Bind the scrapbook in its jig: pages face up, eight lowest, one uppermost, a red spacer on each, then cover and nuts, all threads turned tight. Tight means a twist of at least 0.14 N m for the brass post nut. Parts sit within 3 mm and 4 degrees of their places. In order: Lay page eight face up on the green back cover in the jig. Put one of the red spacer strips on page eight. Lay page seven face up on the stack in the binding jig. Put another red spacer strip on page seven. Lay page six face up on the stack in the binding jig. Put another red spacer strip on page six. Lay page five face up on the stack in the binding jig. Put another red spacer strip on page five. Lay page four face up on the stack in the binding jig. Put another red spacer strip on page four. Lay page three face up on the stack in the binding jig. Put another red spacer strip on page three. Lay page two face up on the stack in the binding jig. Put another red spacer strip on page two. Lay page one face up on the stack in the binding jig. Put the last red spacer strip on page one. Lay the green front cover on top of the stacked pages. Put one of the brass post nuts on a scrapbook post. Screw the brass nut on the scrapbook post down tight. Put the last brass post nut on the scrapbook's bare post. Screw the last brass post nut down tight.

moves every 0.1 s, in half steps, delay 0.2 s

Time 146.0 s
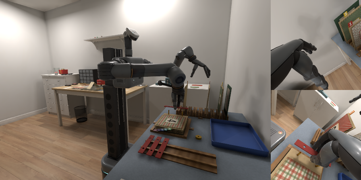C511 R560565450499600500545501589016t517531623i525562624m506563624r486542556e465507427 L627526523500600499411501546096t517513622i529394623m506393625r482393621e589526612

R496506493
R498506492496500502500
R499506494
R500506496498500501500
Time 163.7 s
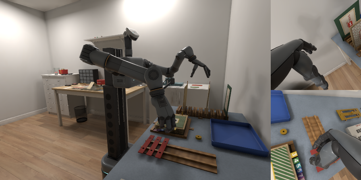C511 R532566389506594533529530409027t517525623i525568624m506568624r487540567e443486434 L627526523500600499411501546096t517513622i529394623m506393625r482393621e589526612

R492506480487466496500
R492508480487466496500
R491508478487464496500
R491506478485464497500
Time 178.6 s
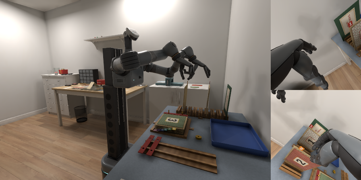C511 R585526479500600500589500455017t517530624i525563625m506563625r487540567e494497431 L627526523500600499411501546096t517513622i529394623m506393625r482393621e589526612

R500536500t500506500i499493500m500494500
R498530501t500506500i499493500
R499526503t500506500i499492500m500494500
R496520502t500505500m500494500
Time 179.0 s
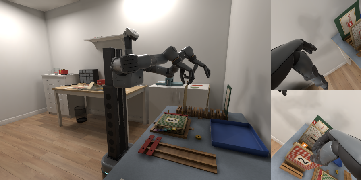C511 R585534478500600500590500456008t517534624i525558625m506559625r487540567e493500430 L627526523500600499411501546096t517513622i529394623m506393625r482393621e589526612

R496514502t500502500i500496499m500494500
R498510501t501510497i499492497m500496498r500500499
Rt502521491i499489495m500494495r500500497
R499504498t504530486i499487494m500491493
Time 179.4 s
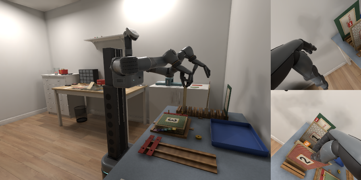C511 R584537479500600500590500456002t516535625i524553626m506553626r487540567e493502430 L627526523500600499411501546096t517513622i529394623m506393625r482393621e589526612

R497488495t504529487i499488494m500492495r500500497
R494466488r500500497
R488446472t504527489i499487494r500500497e474468493
R480438456t504526488i499485493r500500497e457460491
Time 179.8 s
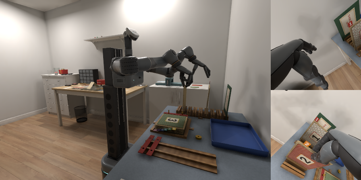C511 R584536478500600500590500456000t516537624i524553626m506553624r487540563e492500430 L627527523500600499411501546096t517513622i529394623m506393625r482393621e589526612

R470438437
R462444423r500501497
R459462413
R456478406501500502500
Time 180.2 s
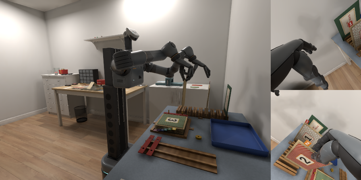C511 R579523467500600500590500456000t516538623i524554625m506554624r487540560e479493428 L627526523500600499411501546096t517513622i529394623m506393625r482393621e589526612

R455492408504502503500t504525489m500490495r500501498
R457498412508508503500
R460504424514514506500
R464506435520518508500
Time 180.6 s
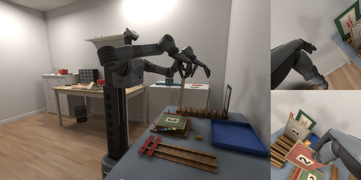C511 R569519448499600502589502455000t516538623i524554625m506554624r487542557e460488429 L627526523500600499411501546096t517513622i529394623m506393625r482393621e589526612

R470510441525522509500
R470512446528526510500
R469514449528526510500
R469518449528524510500
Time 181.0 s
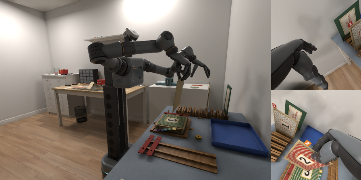C511 R561521435495598519581515444000t516538623i524554625m506554624r487542556e453485431 L627526523500600499411501546096t517513622i529394623m506393625r482393621e589526612

R472520449528524510500
R473524451526526511500
R472526454526526511500
R472526454528524510500
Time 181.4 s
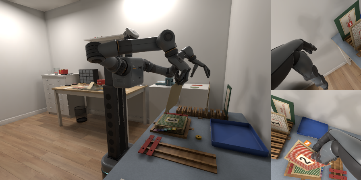C511 R555524424494591541568534435000t516538623i524554625m506554624r487542556e451485432 L627526523500600499411501546096t517513622i529394623m506393625r482393621e589526612

R473528456528524510500
R473530457528524510500
R475532461528524510500
R476534463528526510500
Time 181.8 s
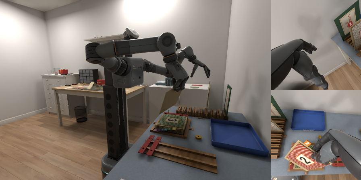C511 R549530415497580560553552433000t516538623i524554625m506554624r487542556e451486432 L627526523500600499411501546096t517513622i529394623m506393625r482393621e589526612

R476536463528526510500t505525489r500501500
R477536465528524510500e512512494
R478538466528524510500e513510495
R480542470526524511500
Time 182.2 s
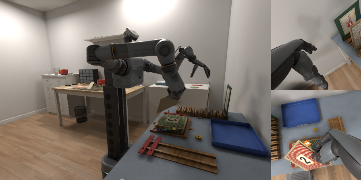C511 R544537408504566575536569437000t516538623i524554625m506554624r486543556e453489430 L627526523500600499411501546096t517513622i529394623m506393625r482393621e589526612

R481544472526524511500
R482544473527524509500
R481546476527524509500
R485546479528526510500
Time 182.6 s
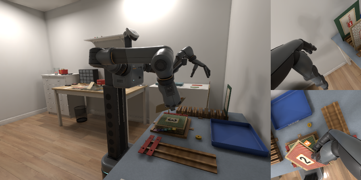C511 R540546402515549586519583448000t517538623i524554625m506554624r486543556e456493429 L627526523500600499411501546096t517513622i529394623m506393625r482393621e589526612

R486546482528526510500
R487544484528524510500
R487540489528522510500
R491534491525522509500
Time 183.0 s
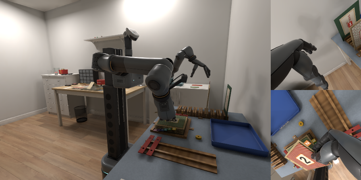C511 R537554398527534590507592463000t517538623i524554625m506554624r486543556e459498428 L627526523500600499411501546096t517513622i529394623m506393625r482393621e589526612

R495524494519516506500
R496516497512510505500
R497506499505506502500
hold
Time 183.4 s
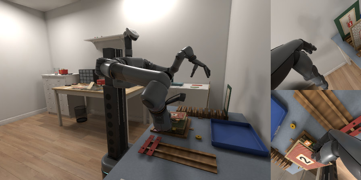C511 R536561395540519590496598481000t517538623i524554625m506554624r486543556e463504427 L627526523500600499411501546096t517513622i529394623m506393625r482393621e589526612

hold
hold
R503494514499500503500t505526489m500491496
R507488530500502504500
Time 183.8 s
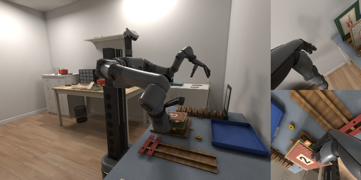C511 R535562395541518589495598483000t517538623i524554625m506554624r486543556e463504427 L627526523500600499411501546096t517513622i529394623m506393625r482393621e589526612

R509488540500504504500
R511490544
R514498540501502502500
R514504531
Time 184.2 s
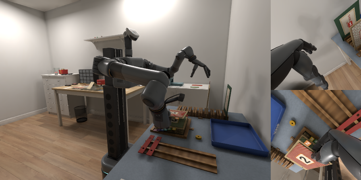C511 R538560403542519588492598482000t517538623i524554625m506554624r486543556e458500428 L627526523500600499411501546096t517513622i529394623m506393625r482393621e589526612

R510506520
R506506511
hold
hold
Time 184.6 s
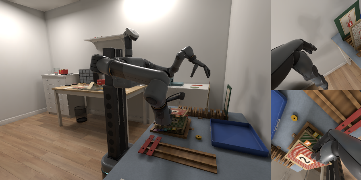C511 R540561408543519588492598483000t517539623i524554625m506554624r486543556e456499428 L627526523500600499411501546096t517513622i529394623m506393625r482393621e589526612

hold
R498502501
R498504501
R498504501
R500504500500498500500
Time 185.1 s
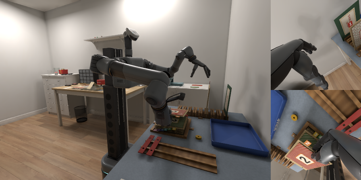C511 R540561408543519588492598483000t517539623i524554625m506554624r486543556e456499428 L627526523500600499411501546096t517513622i529394623m506393625r482393621e589526612

R500506500
R500508500
R498510501
R498510501
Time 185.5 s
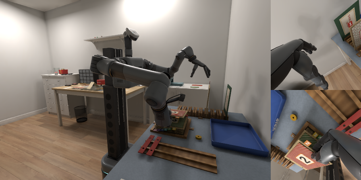C511 R540562408542519589492598483000t517539623i524554625m506554624r486543556e457500428 L627526523500600499411501546096t517513622i529394623m506393625r482393621e589526612

R501508502498500501500
R501506502495500503500
R502502504495500503500
R501500502495500503500
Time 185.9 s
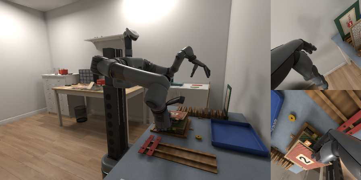C511 R540565408542520589491598482000t517539623i524554625m506554624r486543556e457500428 L627526523500600499411501546096t517513622i529394623m506393625r482393621e589526612

R501498502495500503500
hold
R500500500498500501500
hold
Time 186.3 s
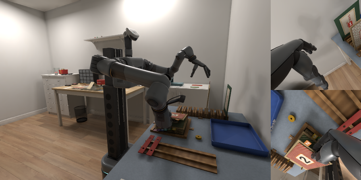C511 R540565408541525588489597478000t517539623i524554625m506554624r486543556e456499428 L627526523500600499411501546096t517513622i529394623m506393625r482393621e589526612

hold
hold
R499498503491500505500t503513495i499492497m500495498
R500496504481500507500t500501500i500499500m500499500
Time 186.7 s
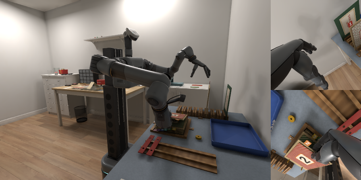C511 R540565408541525588489597477000t517539623i524554625m506554624r486543556e456499428 L627526523500600499411501546096t517513622i529394623m506393625r482393621e589526612

R501496506476500510500t500499500i500501500m500501500
R502498508472500515500
R505502509468500517500i500501499m500501499
R505504509467500515500i500499500m500499500
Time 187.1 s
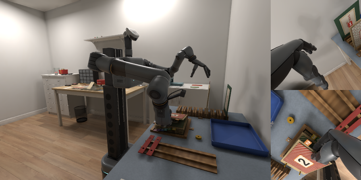C511 R540565409539543582481590462003t516536624i524556626m506556625r486543556e454495429 L627526523500600499411501546096t517513622i529394623m506393625r482393621e589526612

R501504506467500515500t500495500i501507500m500505500r500500501
R501504502467500515500t500496500i501506499m500504500r500499503
R497504495469500514500t500490499i501511498m500510499r500498506
R494502488471500513500t500491500i501509500m500510500r500498507
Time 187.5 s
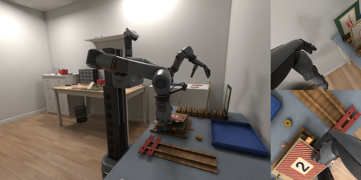C511 R540567410532565569471576441011t516533624i525560625m506560625r486543557e452492430 L627526523500600499411501546096t517513622i529394623m506393625r482393621e589526612

R490498480471500513500t500494500i501506500m500507500r500499506
R489494474472498512500r500499504
R487490471475494508500m500499500
R486488473478486505500
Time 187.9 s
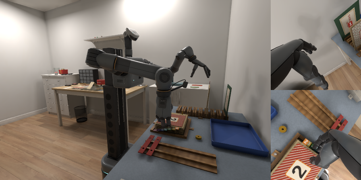C511 R538567405525581553465558427027t516526623i525569625m506569625r487540565e451491430 L627526523500600499411501546096t517513622i529394623m506393625r482393621e589526612

R484486474480478501500r500500501
R485486479486470498500i500499500
R485488481487466496500
R487490480487466496500
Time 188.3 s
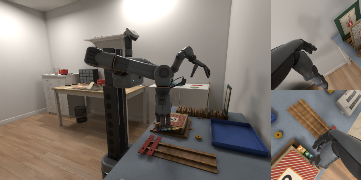C511 R535565399516589544477546414027t516526623i525569624m506568625r487540566e449489431 L627526523500600499411501546096t517513622i529394623m506393625r482393621e589526612

R486496482488466495500
R486502482488466495500
R486506482488466495500
R486506482488466495500
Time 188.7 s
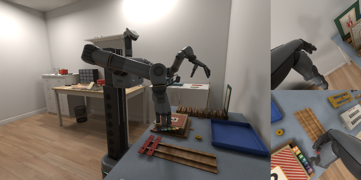C511 R531564395508592538501538408026t516526623i525568624m506568624r487540567e445486434 L627526523500600499411501546096t517513622i529394623m506393625r482393621e589526612

R486508482487466496500
R487508484487466496500
R487506484488466495500
R486508482487466493500
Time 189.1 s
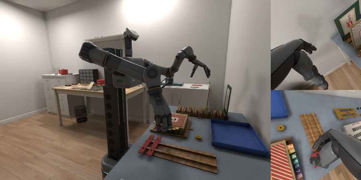C511 R528565391502595530526529408026t516526623i525568624m506568625r487540567e442483436 L627526523500600499411501546096t517513622i529394623m506393625r482393621e589526612

R486508482487466493500
R487508484488466495500
R486506482487466496500
R486508482487466496500
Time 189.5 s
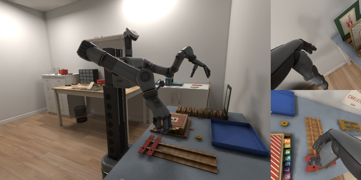C511 R525567387499598522551519416026t516526623i525568624m506568624r487540567e440481438 L627526523500600499411501546096t517513622i529394623m506393625r482393621e589526612

R485508485488466495500
R486508482488466495500
R486508482488466495500
R485508485488466495500
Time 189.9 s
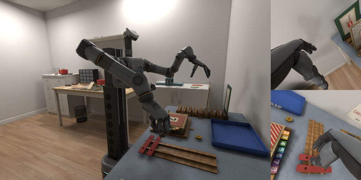C511 R522569383498599512571510430026t516526623i525568624m506568624r487540567e438480439 L627526523500600499411501546096t517513622i529394623m506393625r482393621e589526612

R485508485488466495500
R487506484488470495500
R492504488492478497500
R495504494495484498500
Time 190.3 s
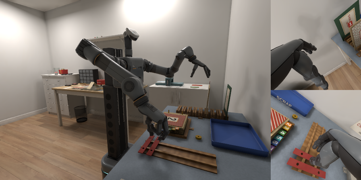C511 R519571379500600503586502449026t516526623i525568624m506568624r487540567e438479439 L627526523500600499411501546096t517513622i529394623m506393625r482393621e589526612

hold
R500500500498498501500
hold
hold
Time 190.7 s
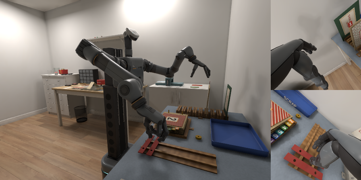C511 R519571378500600500589500455026t516526623i525568624m506568624r487540567e438480439 L627526523500600499411501546096t517513622i529394623m506393625r482393621e589526612

R500510500
R501520497
R501522497
R501520497
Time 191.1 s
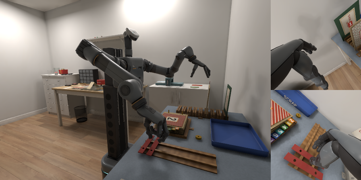C511 R519573378500600500589500455026t516526623i525568624m506568624r487540567e439481438 L627526523500600499411501546096t517513622i529394623m506393625r482393621e589526612

R502518499
R501516502
R502512499
R505508497
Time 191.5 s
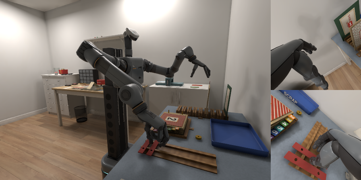C511 R519577377500600500589500455026t516526623i525568624m506568624r487540567e440483437 L627526523500600499411501546096t517513622i529394623m506393625r482393621e589526612

R509504495
R509502495
R504500498
R498498501t501500500
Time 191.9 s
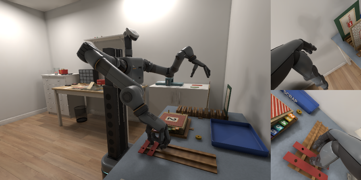C511 R521578377500600500589500455026t516526623i525568624m506568624r487540567e441484436 L627526523500600499411501546096t517513622i529394623m506393625r482393621e589526612

R495500503
R495504503
R496508502
R498510501
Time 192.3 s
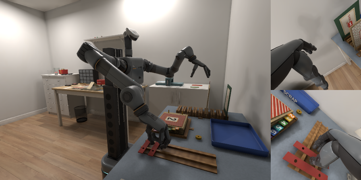C511 R520578377500600500589500455026t517526623i525568624m506568624r487540567e440484436 L627526523500600499411501546096t517513622i529394623m506393625r482393621e589526612

R500506500
hold
hold
Rt500502500i500498500m500497500
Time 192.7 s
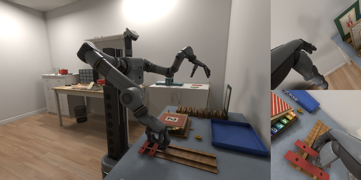C511 R520580377500600500589500455026t517526623i525568624m506568625r487540567e440485436 L627526523500600499411501546096t517513622i529394623m506393625r482393621e589526612

Rt500504500i500496500m500495500
Ri500496500m500495500
Rt500504500i500496500m500495500
Rt500504500i500496500m500495500
Rt500499500i500498500m500500499
Rt500504499m500498499
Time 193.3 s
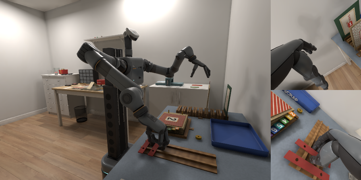C511 R520580377500600500589500455018t517529624i525564625m506562625r487540567e440485436 L627526523500600499411501546096t517513622i529394623m506393625r482393621e589526612

Rt500510497i500497499m500496498r500500497
R500498500503498501500t501514496i500495498m500494498
R502486504r500500497
R505470509500496500500t501513497i499494498m500493498r500500497
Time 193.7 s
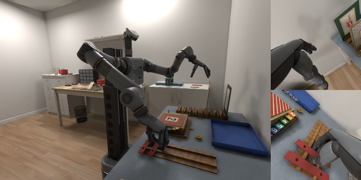C511 R520580377500600500589500455016t517530623i525563625m506562624r487540565e441485436 L627526523500600499411501546096t517513622i529394623m506393625r482393621e589526612

R510452524500488500500t501512497r500500497
R521438541500478500500r500500497
R532436558500470500500m500493497r500500497
R539446572500466500500
